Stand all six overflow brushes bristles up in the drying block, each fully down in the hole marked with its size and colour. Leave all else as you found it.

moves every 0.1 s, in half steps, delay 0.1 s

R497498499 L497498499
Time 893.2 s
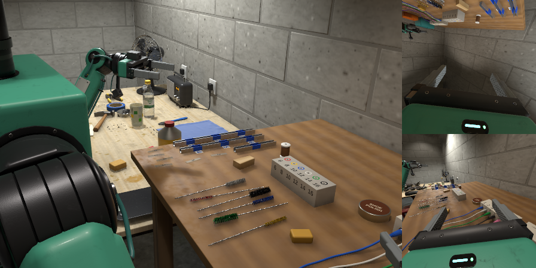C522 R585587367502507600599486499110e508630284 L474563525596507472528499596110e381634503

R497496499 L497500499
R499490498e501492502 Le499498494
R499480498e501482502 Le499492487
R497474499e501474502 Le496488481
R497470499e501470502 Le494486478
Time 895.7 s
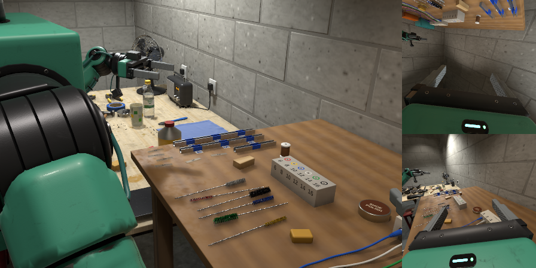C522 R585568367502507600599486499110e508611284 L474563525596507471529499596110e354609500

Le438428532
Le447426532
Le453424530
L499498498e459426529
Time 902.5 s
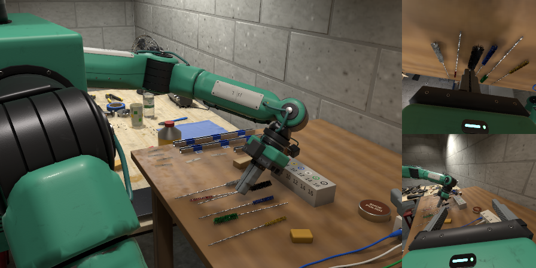C522 R585568367502507600599486499110e508611283 L524612444446580475542500409002e471555499

L530400496510500478500e509408504
Re505504501 L536406495516500465500e501412506
L539422495522500454500
L540438497523500449500
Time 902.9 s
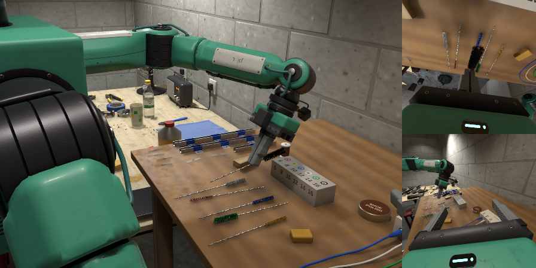C522 R585568367502507600599486499110e508611283 L532593443466593485542501409002e471536500

L543452498524500446500
L548456499525500448500
L550462498525500448500
L550468498524500446500
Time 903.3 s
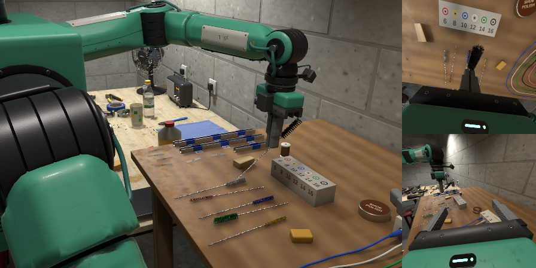C522 R585568367502507600599486499110e508611283 L542584442505600503543501410002e469524501

L552472502524500446500
L552478502523500449500
L552482502525500448500
L554486505525500448500
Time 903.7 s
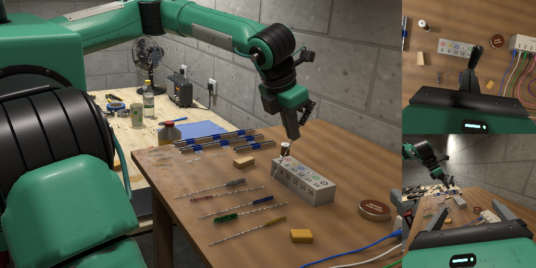C522 R585568367502507600599486499110e508611283 L554579442543588521543501410002e469518499

L555492507523500449500
L556496508521500457500
L557502510514500468500
L548506511508500482500
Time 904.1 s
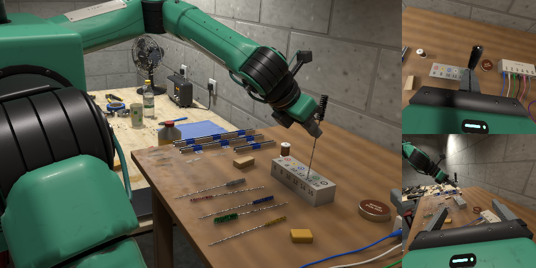C522 R585568367502507600599486499110e508611283 L568579444567567532543500410002e472518495

L530508512
L515508510
L505504504
L499500503502500499500
